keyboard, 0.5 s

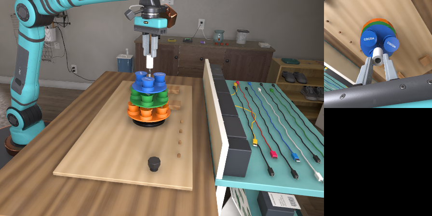R -35 207 845, 0 100 0, -81 0 59, 24. Camera 492, 2 45 89, 100 -4 0

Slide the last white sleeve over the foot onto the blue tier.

> f23 w1 x5
